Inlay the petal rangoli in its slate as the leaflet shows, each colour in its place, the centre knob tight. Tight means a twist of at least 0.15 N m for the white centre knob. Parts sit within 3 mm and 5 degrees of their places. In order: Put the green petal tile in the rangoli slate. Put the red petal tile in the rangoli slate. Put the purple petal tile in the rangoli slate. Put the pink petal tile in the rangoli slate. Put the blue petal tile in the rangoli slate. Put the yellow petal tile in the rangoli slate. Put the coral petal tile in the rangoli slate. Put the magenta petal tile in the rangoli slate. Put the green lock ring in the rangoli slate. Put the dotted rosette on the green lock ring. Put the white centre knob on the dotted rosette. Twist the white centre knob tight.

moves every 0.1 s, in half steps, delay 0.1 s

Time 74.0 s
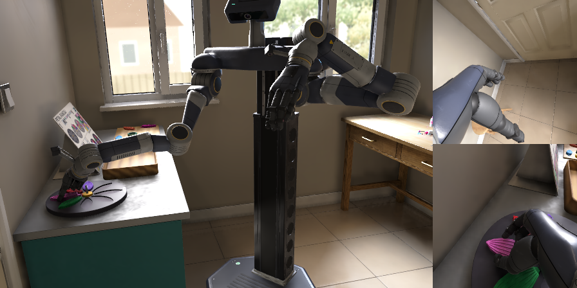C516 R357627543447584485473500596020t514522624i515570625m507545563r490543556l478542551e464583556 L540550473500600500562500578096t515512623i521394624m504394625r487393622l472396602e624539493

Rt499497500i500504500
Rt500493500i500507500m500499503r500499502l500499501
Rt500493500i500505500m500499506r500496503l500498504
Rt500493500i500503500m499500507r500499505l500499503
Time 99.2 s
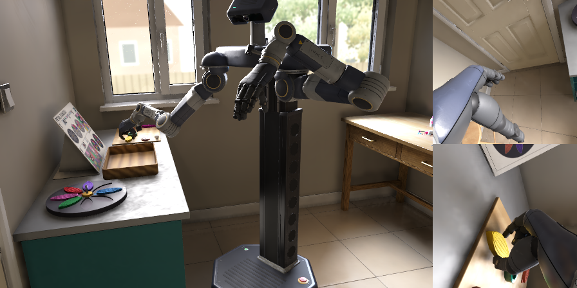C516 R372629740494582557400499491021t515521625i515572626m506543574r490541566l479539560e443592653 L524550502500600500575500566096t515512623i521394624m504394625r487393622l472396602e610539508

Rt501504499i502490498m500500499r500500499l500500499
Rt501511497i502485496m500500497r500500497l500500497
Rt502517496i502484496l501500497
Rm500500497r500500497
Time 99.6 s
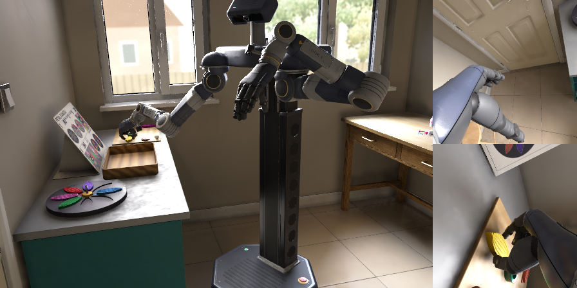C516 R372629740494582557400499491020t515521624i515569625m506543572r490541564l478539558e443592653 L524550502500600500575500566096t515512623i521394624m504394625r487393622l472396602e610539508

Rt502517496i502484496m500500497r500500497l501501498
R502498500m500500497l500500498
Rm500500497r500500497l500500498
Rm500500497l500500498
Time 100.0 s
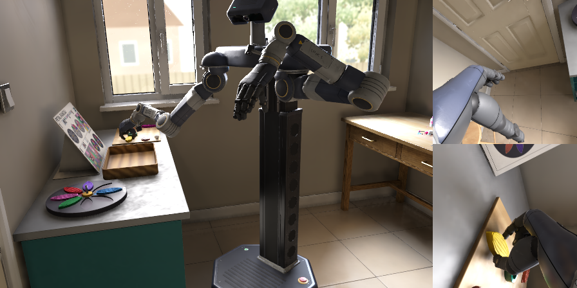C516 R372629740494582557400499491020t515522624i515569625m506543569r490540561l479540555e443592653 L524550502500600500575500566096t515512623i521394624m504394625r487393622l472396602e610539508

Rt501516497m500500497r500501497l500501498
R502500500
R502492498m500500497r500501498l500501498
R502478498
R503462479500498500500m500501498r499501498
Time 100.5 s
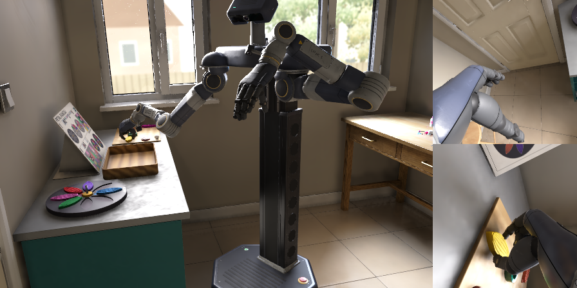C516 R372628739494582557400499491020t515521624i515569625m506544564r490541557l478541552e443592652 L524550502500600500575500566096t515512623i521394624m504394625r487393622l472396602e610539508

R509454446498492500500
R515454413498488500500
R516458391496484499500
R519468381496482499500e532522435
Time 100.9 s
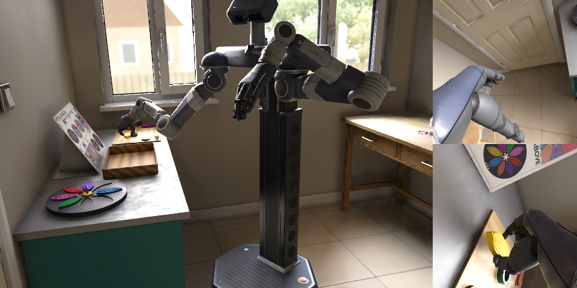C516 R374619725490582556401499484020t515521624i515569625m506544563r490542556l478541551e447595642 L524550502500600500575500566096t515512623i521394624m504394625r487393622l472396602e610539508

R519476379496482499500e538522437
R518480377496482499500e545522444
R518482377496482499500e548522449
R520486376494482497500e551520455
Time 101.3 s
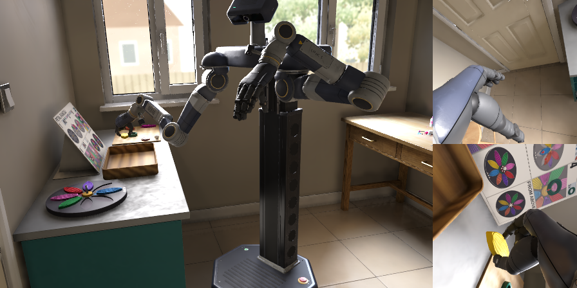C516 R377613698483584552404499471020t515521624i515569625m506544563r490542556l478541551e457601629 L524550502500600500575500566096t515512623i521394624m504394625r487393622l472396602e610539508

R520488376494482497500e551518461
R518488377496482497500e552516465
R518490375496482497500e551514469
R516492375496482499500e549512474
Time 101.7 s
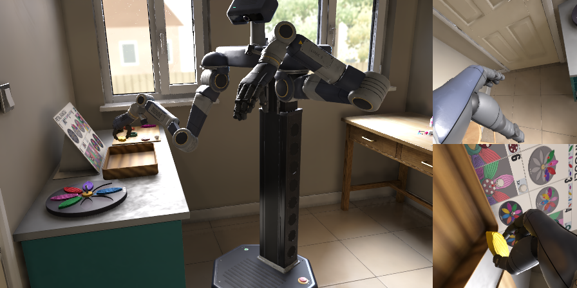C516 R381610671478586547409499458020t515521624i515569625m506544563r490542556l478541551e469605622 L524550502500600500575500566096t515512623i521394624m504394625r487393622l472396602e610539508

R516494377496482499500
R518494377496482497500
R518494377496482497500
R516496377496480497500
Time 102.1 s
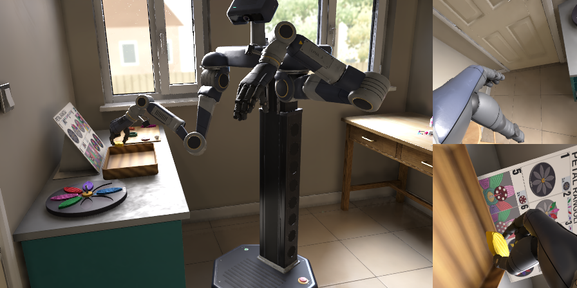C516 R384609643473587541416499446020t515521624i515569625m506544563r490542556l478541551e478607618 L524550502500600500575500566096t515512623i521394624m504394625r487393622l472396602e610539508

R516498377496480497500e527496476
R516498377496482497500e525494475
R516500377496482499500e521492477
R517500379496482499500
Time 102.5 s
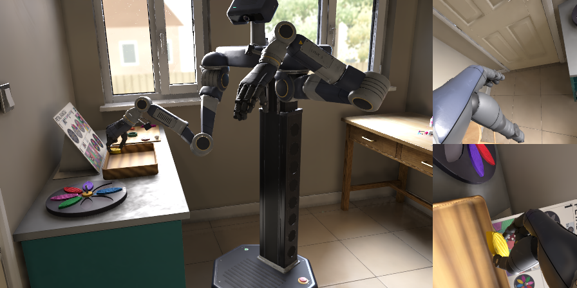C516 R387609615469589535424500434020t515521624i515569625m506544563r490542556l478541551e484606613 L524550502500600500575500566096t515512623i521394624m504394625r487393622l472396602e610539508

R516502377496482497500
R516504377496482497500
R516504377496480497500
R517506379498480498500e506478467
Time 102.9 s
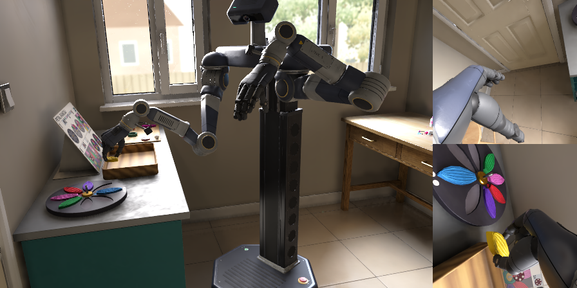C516 R391610587467590528434499425020t515521624i515569625m506544563r490542556l478541551e486603608 L524550502500600500575500566096t515512623i521394624m504394625r487393622l472396602e610539508

R515510379498482498500
R517514379496482497500
R517518381496482497500
R514524389496482499500
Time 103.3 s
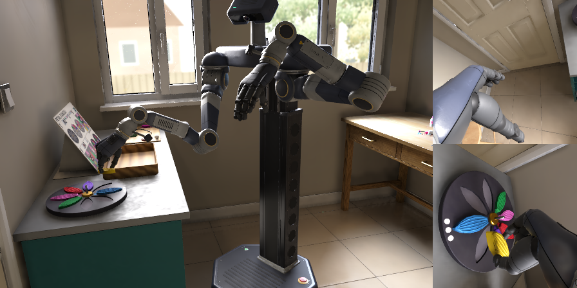C516 R394613560466591522445500416020t515521624i515569625m506544563r490542556l478541551e486597601 L524550502500600500575500566096t515512623i521394624m504394625r487393622l472396602e610539508

R512530402498484498500
R509532428498488498500
R505530461
R502522488
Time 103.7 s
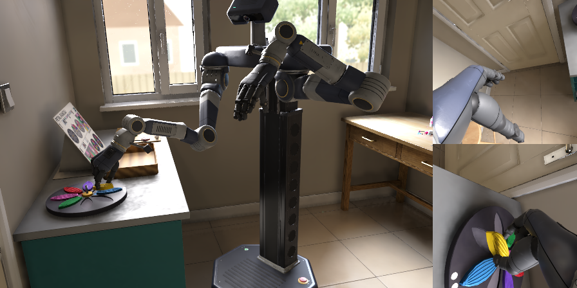C516 R396619540465592518454500411020t515521624i515569625m506544563r490542556l478541551e484594598 L524550502500600500575500566096t515512623i521394624m504394625r487393622l472396602e610539508

R500508500498498500500 L501498504
hold
hold
hold
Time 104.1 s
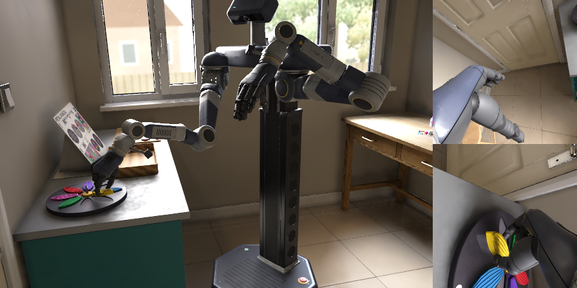C516 R397621539465592517455499411020t515521624i515569625m506544563r490542556l478541551e484594598 L524550502500600500575500566096t515512623i521394624m504394625r487393622l472396602e610539508

hold
hold
R499500506
hold
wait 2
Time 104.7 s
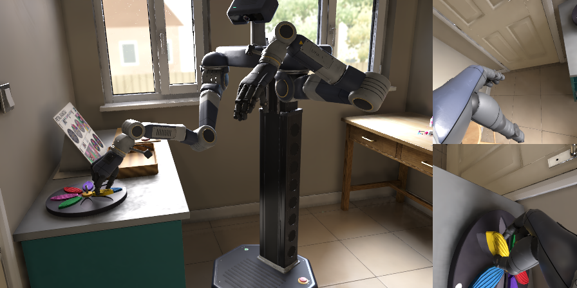C516 R396622539465592517455499411020t515521624i515569625m506544563r490542556l478541551e484595598 L524550502500600500575500566096t515512623i521394624m504394625r487393622l472396602e610539508

R500504502
R500510502498502498500
R498512502e501498496
R499510504
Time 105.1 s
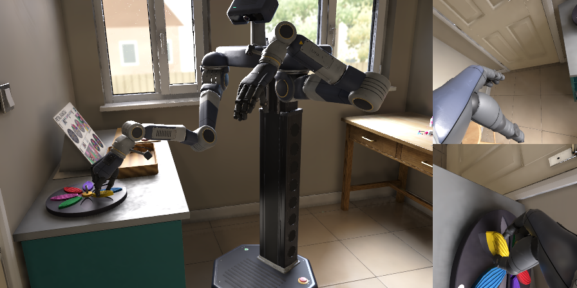C516 R396624539466593516454499411020t515521624i515569625m506544563r490542556l478541551e484595598 L524550502500600500575500566096t515512623i521394624m504394625r487393622l472396602e610539508

R497504504
R493500507
R493500507500500502500
R497502504502500504500
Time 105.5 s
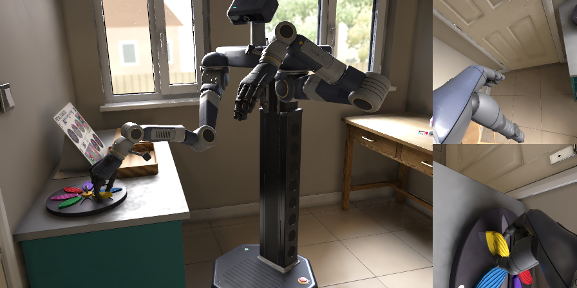C516 R395625540466592516454498411020t515521624i515569625m506544563r490542556l478541551e484595598 L524550502500600500575500566096t515512623i521394624m504394625r487393622l472396602e610539508

R500506502505500509500
R504512501508500515500
R504512501510500517500
R502508502508500517500t500513497i501488497r500501500
